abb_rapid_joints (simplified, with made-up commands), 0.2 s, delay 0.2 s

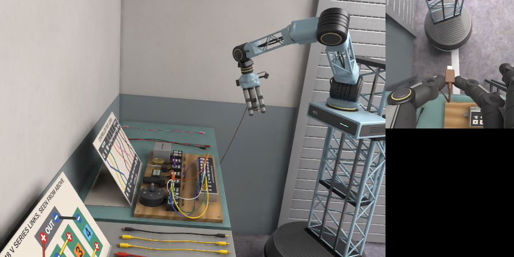R joints -36 53 -82 120 -135 -78 42, 479 -170 1133, -29 12 -95, 38 92 0, 11, tips 0 -18 175, 30 96 176, 0 16 178, -30 94 177. Torso joints 626. Base. Camera 1511 1387 1612, -39 -86 -32, -92 38 8
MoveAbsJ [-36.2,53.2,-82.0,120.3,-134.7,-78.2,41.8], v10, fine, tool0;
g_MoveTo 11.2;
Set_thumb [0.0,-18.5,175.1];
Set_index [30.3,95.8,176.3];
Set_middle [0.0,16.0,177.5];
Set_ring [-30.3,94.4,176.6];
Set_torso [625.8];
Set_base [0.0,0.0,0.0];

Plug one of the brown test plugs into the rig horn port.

MoveAbsJ [-36.4,54.3,-79.1,118.7,-123.5,-69.6,41.9], v300, fine, tool0;
g_MoveTo 0.2;
Set_thumb [0.0,2.3,165.3];
Set_middle [0.0,-17.4,158.9];
Set_ring [-30.3,94.4,176.7];
Set_base [0.1,0.0,0.0];
